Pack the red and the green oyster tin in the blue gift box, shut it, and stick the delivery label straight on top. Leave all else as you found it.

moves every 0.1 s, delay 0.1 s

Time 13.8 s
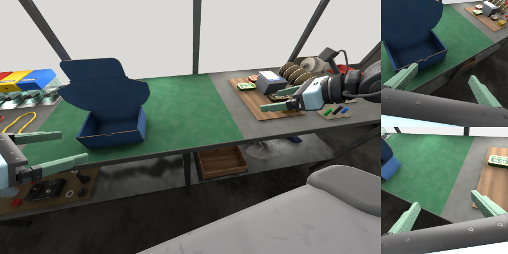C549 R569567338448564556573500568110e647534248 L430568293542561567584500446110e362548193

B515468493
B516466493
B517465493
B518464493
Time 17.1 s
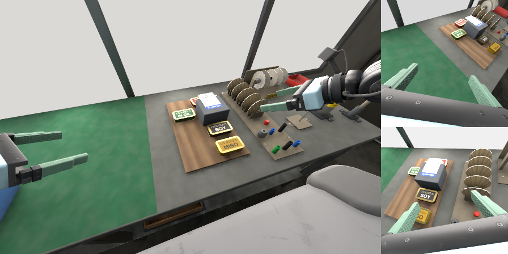C549 R569567338448564556573500568108e648534249 L429568293542561567584500446110e363548194

R471503511498490494500
R462504514498486492500
R457504516498484491500
R456504516497484491500
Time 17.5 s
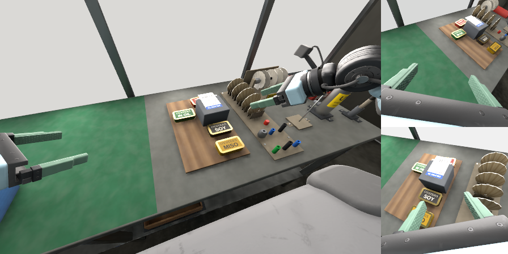C549 R558569342446570547563496578082e644541266 L429568293542562567584500446110e363548194

R456505516497484491500
R457504516498484491500e458514552
R457505516498483491500e454507548
R457506516498483491500
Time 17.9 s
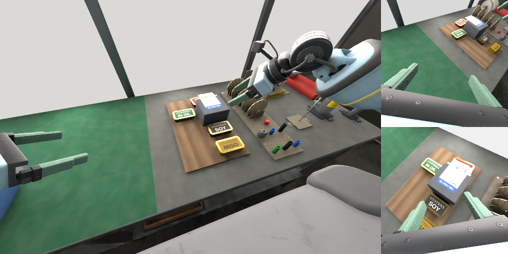C549 R539571349447579530541492591082e628550290 L429568293542562567584500446110e363548194

R457508515498484491500
R458508516498484490500
R458508516498484490500
R458508516498484491500
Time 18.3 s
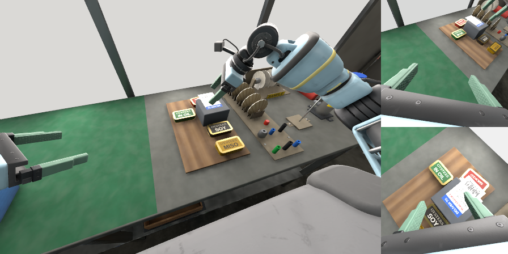C549 R520574356453587515515492598082e606551308 L429568293542562567584500446110e363548194

R459509515498484491500
R462512514498484491500
R468519510498485491500
R477526505498486491500
